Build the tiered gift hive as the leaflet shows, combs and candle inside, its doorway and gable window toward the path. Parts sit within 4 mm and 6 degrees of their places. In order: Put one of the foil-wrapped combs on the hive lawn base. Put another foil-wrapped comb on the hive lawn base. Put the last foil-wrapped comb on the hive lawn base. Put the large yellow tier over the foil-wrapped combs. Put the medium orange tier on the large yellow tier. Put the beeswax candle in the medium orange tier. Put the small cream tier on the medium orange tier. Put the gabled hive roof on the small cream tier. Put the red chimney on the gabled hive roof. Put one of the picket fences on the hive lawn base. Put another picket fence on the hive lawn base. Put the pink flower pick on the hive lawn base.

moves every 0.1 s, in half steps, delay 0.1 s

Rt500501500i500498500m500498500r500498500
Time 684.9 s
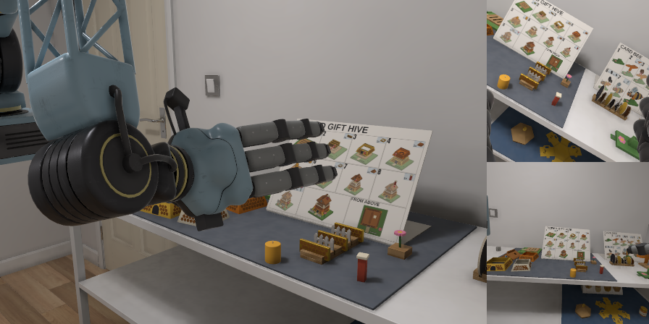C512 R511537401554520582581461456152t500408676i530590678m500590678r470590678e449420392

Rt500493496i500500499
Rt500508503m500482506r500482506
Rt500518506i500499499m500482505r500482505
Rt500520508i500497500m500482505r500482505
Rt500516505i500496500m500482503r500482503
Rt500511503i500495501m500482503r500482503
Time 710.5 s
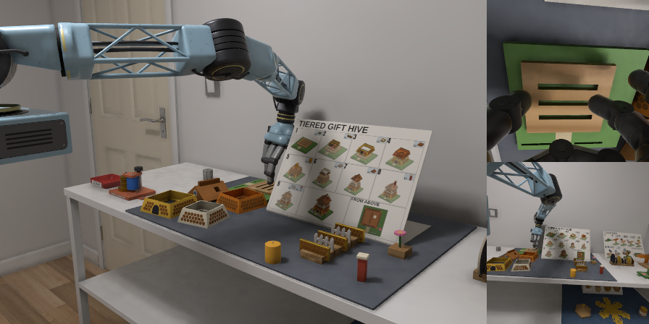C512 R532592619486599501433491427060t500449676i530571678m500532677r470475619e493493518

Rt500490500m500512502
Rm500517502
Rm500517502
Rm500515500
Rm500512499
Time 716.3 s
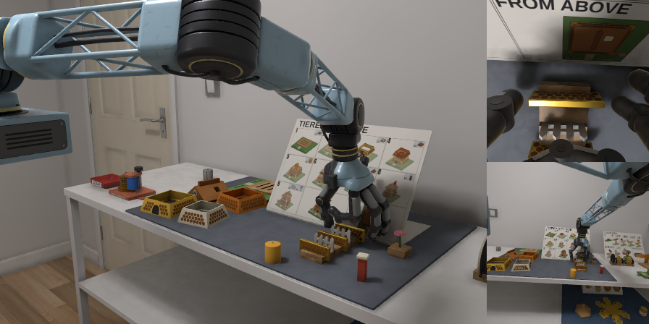C512 R569599512511599509572498430095t500440676i530571678m500558678r470475619e497489419

hold
Rm500485500
Rm500490500
Rt500506500m500486500
Rt500509499m500485499
Rt500511499m500483498
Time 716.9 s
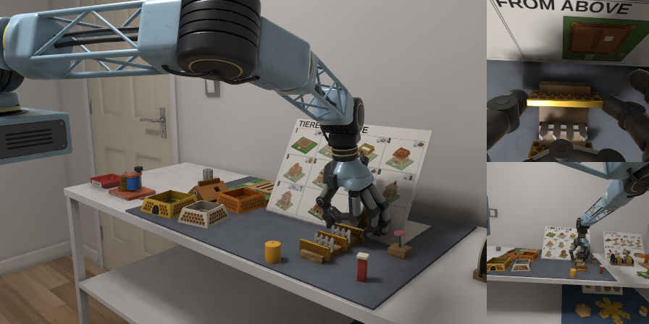C512 R569599512511599509572498430076t500446676i530571678m500545679r470475619e497489419

Rt500514498
Rt500516498
Rt500518498
hold
hold
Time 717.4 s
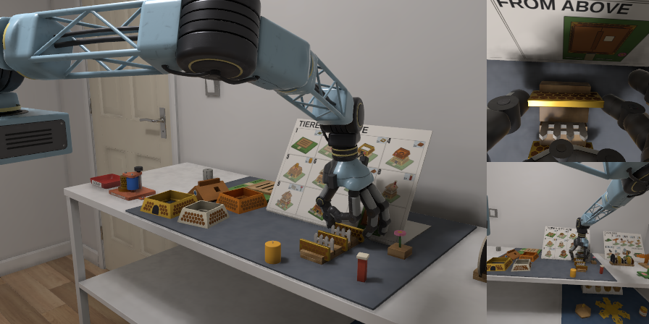C512 R569599512511599509572498430074t500449676i530571678m500546679r470475619e497489419

R500488500
R500478500e499494497
R500472500
R500474500
R500482500
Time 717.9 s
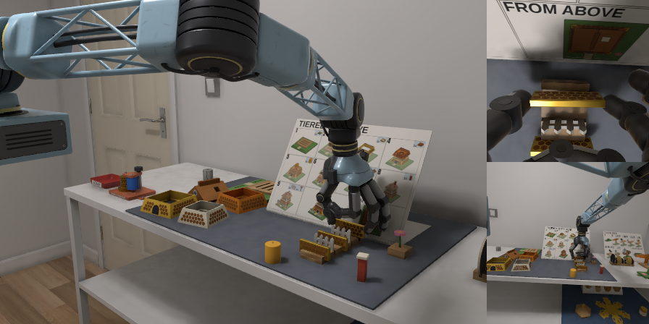C512 R569595512511599509572498430074t500450676i530571678m500548679r470475619e496487418

hold
hold
hold
R500484500
R500464500
R497436501500498500500
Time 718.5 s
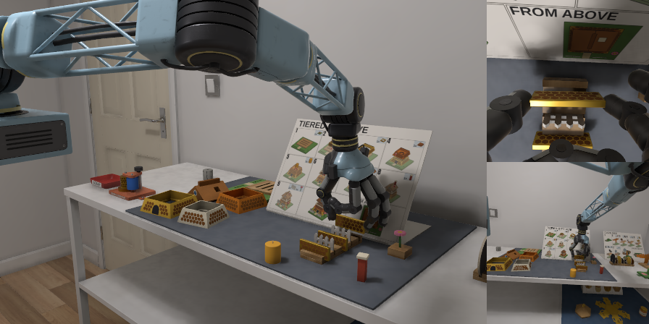C512 R569592512511599509572498430074t500450676i530571678m500548679r470475619e496485418

R491418505497494501500
R483402514497486501500e492446498
R471400524495478502500e494452504
R456410537494472504500e495452511
R442424550494468504500
